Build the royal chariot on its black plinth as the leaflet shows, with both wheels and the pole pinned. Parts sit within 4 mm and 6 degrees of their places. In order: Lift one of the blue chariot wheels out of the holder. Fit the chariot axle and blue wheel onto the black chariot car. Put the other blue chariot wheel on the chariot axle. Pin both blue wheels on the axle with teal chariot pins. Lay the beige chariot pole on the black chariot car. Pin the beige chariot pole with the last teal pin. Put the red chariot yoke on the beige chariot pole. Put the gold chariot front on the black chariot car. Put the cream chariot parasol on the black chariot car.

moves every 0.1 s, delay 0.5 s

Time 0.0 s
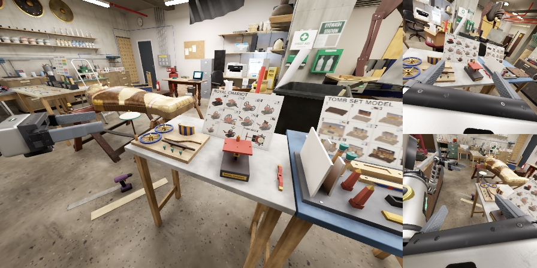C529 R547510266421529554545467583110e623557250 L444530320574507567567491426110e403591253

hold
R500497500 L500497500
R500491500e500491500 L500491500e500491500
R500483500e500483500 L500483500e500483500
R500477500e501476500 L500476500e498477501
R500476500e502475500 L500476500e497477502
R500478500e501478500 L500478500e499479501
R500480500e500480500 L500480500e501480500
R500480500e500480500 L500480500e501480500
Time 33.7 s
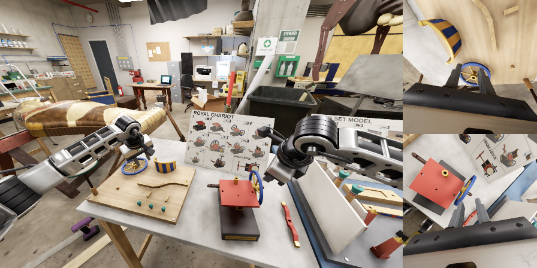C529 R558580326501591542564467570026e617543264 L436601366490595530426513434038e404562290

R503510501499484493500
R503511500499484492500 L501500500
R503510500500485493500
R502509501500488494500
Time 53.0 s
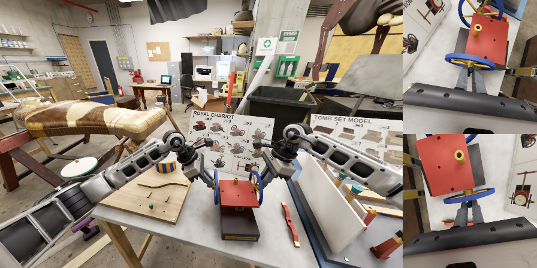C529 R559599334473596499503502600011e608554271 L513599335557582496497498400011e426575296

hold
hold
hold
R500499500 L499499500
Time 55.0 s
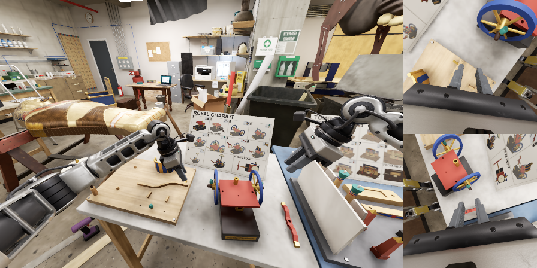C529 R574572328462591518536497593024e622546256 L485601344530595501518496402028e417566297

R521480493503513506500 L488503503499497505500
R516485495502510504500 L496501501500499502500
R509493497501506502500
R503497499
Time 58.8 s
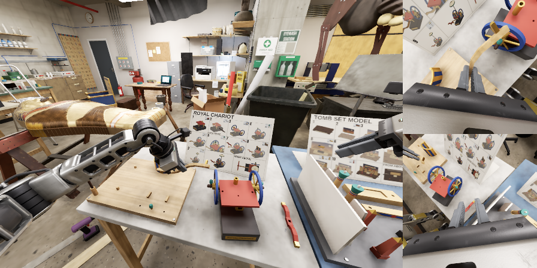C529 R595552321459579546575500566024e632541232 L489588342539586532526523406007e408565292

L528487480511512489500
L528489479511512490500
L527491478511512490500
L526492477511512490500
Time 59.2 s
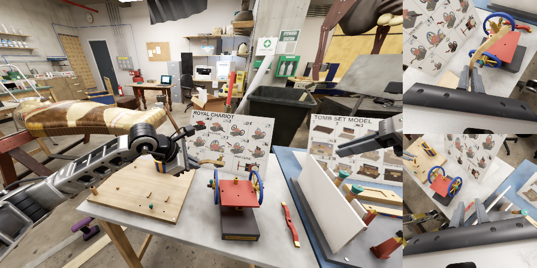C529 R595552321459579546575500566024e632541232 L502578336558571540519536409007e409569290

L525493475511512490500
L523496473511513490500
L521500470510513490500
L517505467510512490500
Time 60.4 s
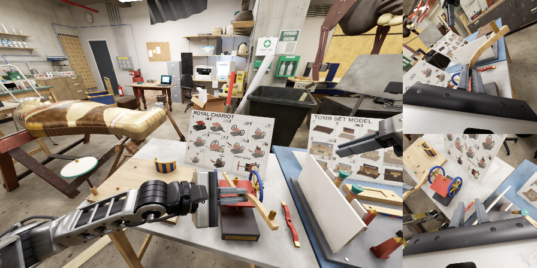C529 R595552321459579546575500566024e632541232 L532574301597518518499573431007e411584278

L506523497
L504513501
L501504501500500500500
L500500500
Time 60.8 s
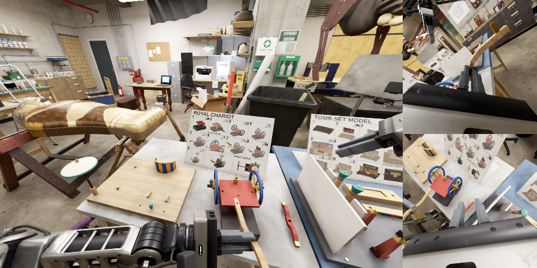C529 R595552321459579546575500566024e633541233 L533587282600503503499580440007e406583275

hold
hold
L501499502
L501499505
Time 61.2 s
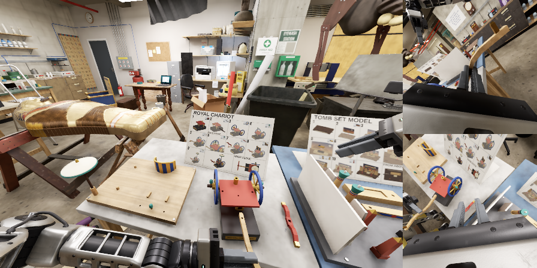C529 R595552321459579546575500566024e632541232 L535597279600501497498582442007e410581281

L501499506501500500500
L501499506
L501500506
L500500506
L500500505
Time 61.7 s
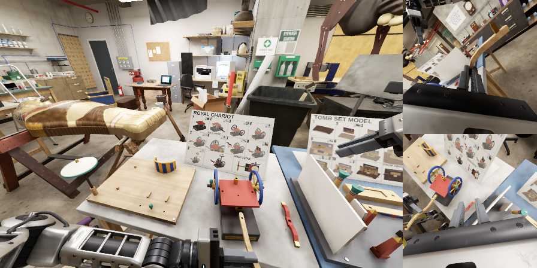C529 R595552321459579546575500566024e632541232 L535597279600500497498582442007e410581281

L500500505
L500500505
L500500506
L501500506
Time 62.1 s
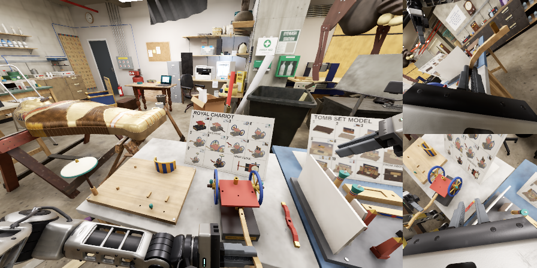C529 R595552321459579546575500566024e632541232 L536597282600500497498582443007e411579284

L501500506
L500500505
L500499505
L500500506e501498502
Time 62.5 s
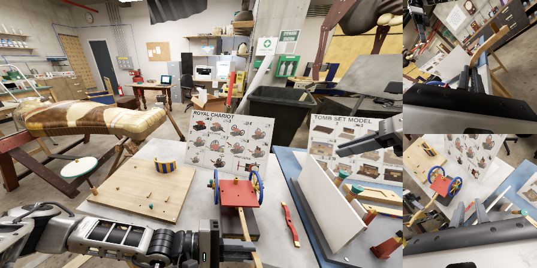C529 R595552321459579546575500566024e632541232 L536597284600500497498582443007e411577285

L500500506e501498502
L500500506e502497503
L500500506e502497504
L500500505e502497504
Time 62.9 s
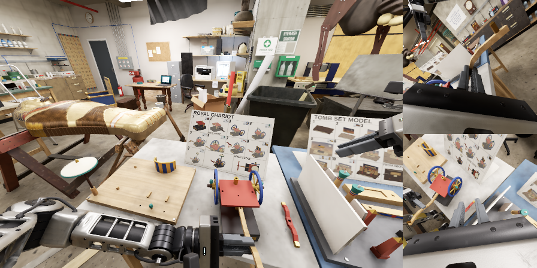C529 R595552321459579546575500566024e632541232 L536597286600500497498582443007e412576287

L500500505500500499500e502497503
L501499506e502497503
L501500506e502498503
L500500506
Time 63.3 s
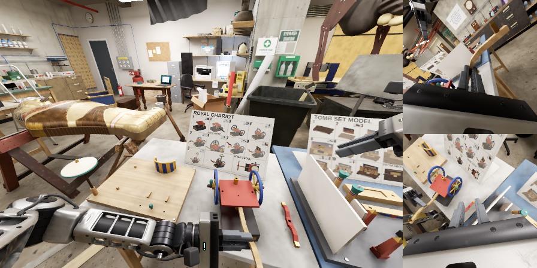C529 R595552321459579546575500566024e632541232 L536597289600501497498582443007e412575288

L500500506
L500500506
L500500505
L500500505
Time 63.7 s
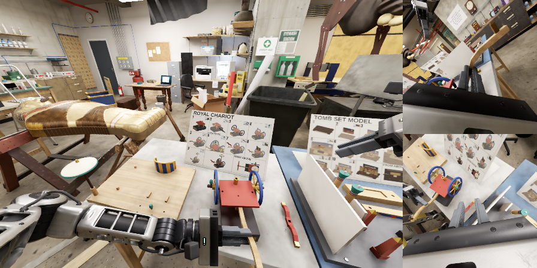C529 R595552321459579546575500566024e633541232 L536597291600500497499582443007e413573290

L500500505
hold
L500500501
hold
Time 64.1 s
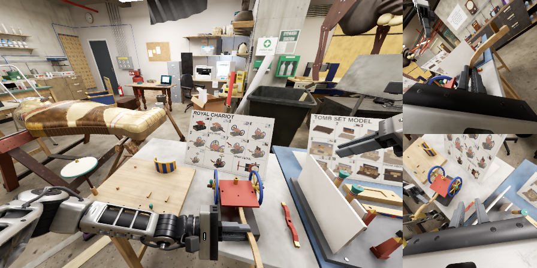C529 R595552321459579546575500566024e632541232 L536597294600500497499582443007e414572291

hold
L500500500500500500521
hold
hold
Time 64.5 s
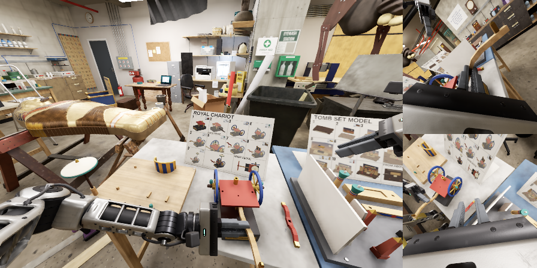C529 R595552321459579546575500566024e632541232 L536597296600500497499582443007e414571292

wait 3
L495500501
L485500502499500501500
L477501506497497503500
L473502511493494505500
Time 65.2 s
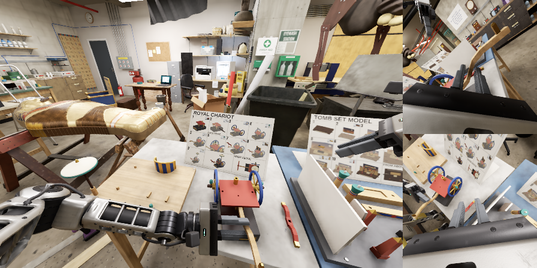C529 R595552321459579546575500566024e632541232 L536597296600500497499582443028e414571292

L472503515489491507500
L473504517488490508500
L474505517488490509500
L474505517488490509500
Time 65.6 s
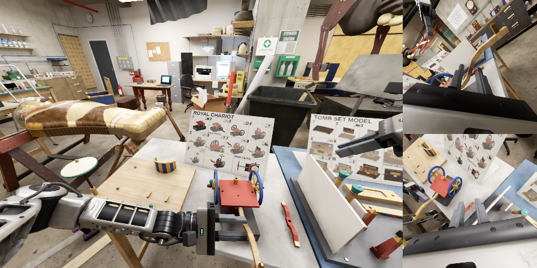C529 R595552321459579546575500566024e632541232 L533597296600501497498582442028e412569292

L474505516488489509500
L473505514488489509500
L472505513488490508500
L472505513488490508500
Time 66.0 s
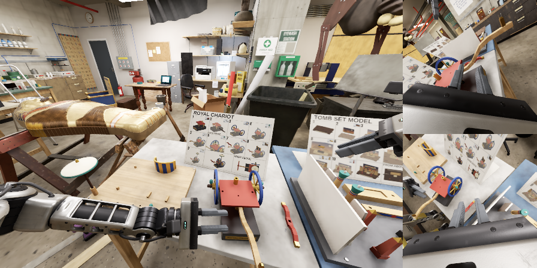C529 R595552321459579546575500566024e632541232 L521599302599511509498573431028e401563286

L472506513488489509500
L471506511488489509500
L470506510488490509500
L470506510488490509500
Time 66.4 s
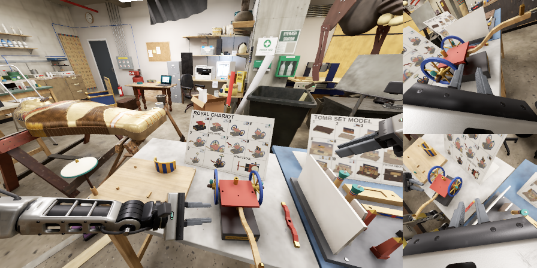C529 R595552321459579546575500566024e632541232 L509601309594527521501558419028e393559279

L470506509487489509500
L469505508487489508500
L468504507488490509500
L468504507488490509500
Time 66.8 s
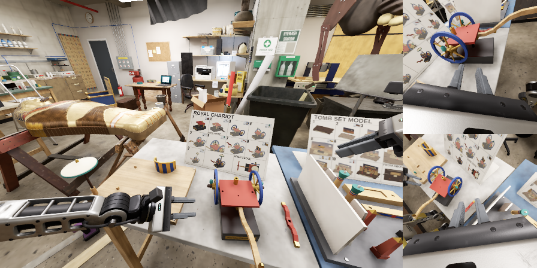C529 R595552321459579546575500566024e633541232 L495604314584545530510541409028e386554270

L467504506488489509500
L466504505488489509500
L466504504488490509500
L466503503488490509500
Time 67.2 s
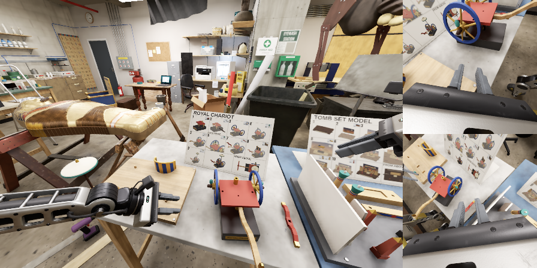C529 R595552321459579546575500566024e632541232 L483606318574560532519526405028e383549267

L469502502489491508500
L474502502491492507500
L482502502494495505500
L492501501497498502500
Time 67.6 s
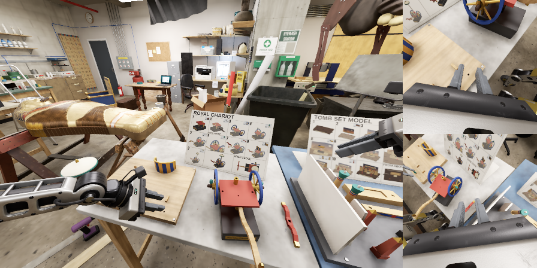C529 R595552321459579546575500566024e632541232 L469608320560575530532512406028e381544263

L499500500
hold
hold
L504507502
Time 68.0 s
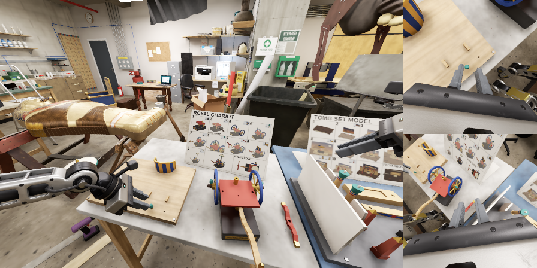C529 R595552321459579546575500566024e632541232 L455609321546585524544502410028e380540260

L508515503
L509517503
L508516504
L507514503e505507510
L506512503
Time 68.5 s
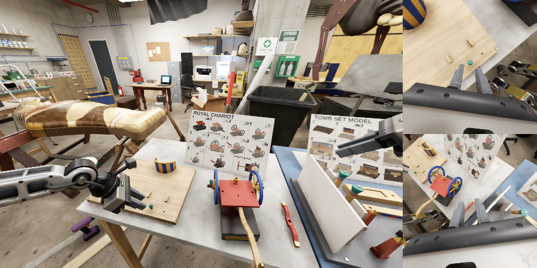C529 R595552321459579546575500566024e632541232 L453609321544587522545500411028e380540260

L504507502
hold
hold
hold
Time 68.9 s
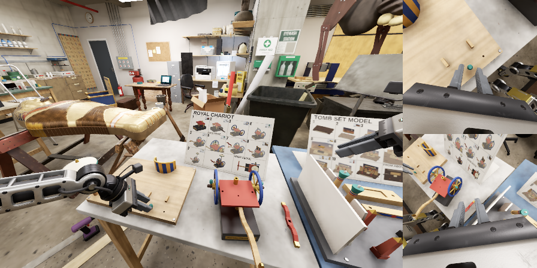C529 R595552321459579546575500566024e632541232 L457615323545587522545500411028e382545264

L500499500500500500472
hold
hold
hold
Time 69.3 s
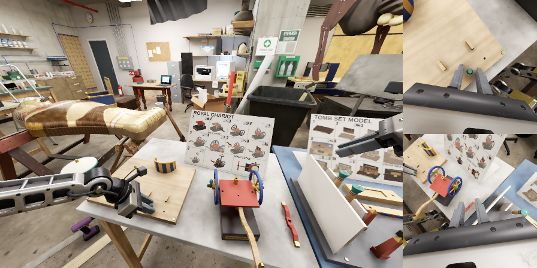C529 R595552321459579546575500566024e632541232 L459619323544587522545500411028e383546267

hold
hold
L500492501
L501483500
L504477499500499500500
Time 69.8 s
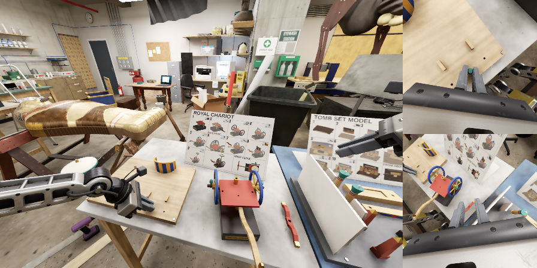C529 R595552321459579546575500566024e632541232 L459619323544587522545500411011e383546267

L511475498500498499500
L526480497498496498500
L541486494497494497500
L549489493497493497500
L551489493497493497500
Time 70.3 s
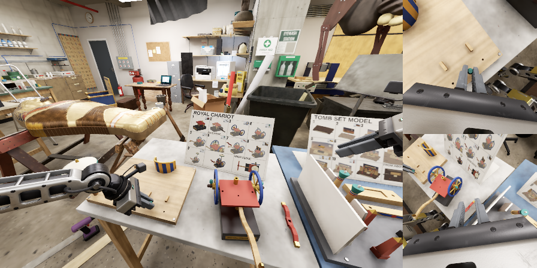C529 R595552321459579546575500566024e632541232 L459612323544587523546500411011e382544266

L551487493498493497500e530518535
L550485493498494498500e534515536
L549482493497495500500
L548480493497495502500
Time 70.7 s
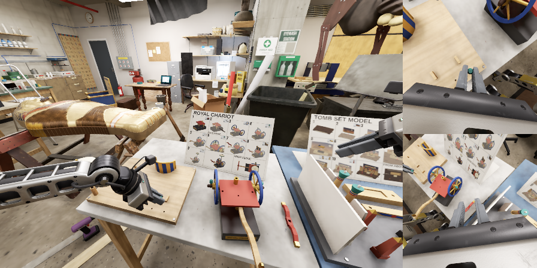C529 R595552321459579546575500566024e632541232 L472606322545586523552496414011e385547270

L546478493497496504500
L546477494498497504500
L547480499500497503500
L548485505502497502500
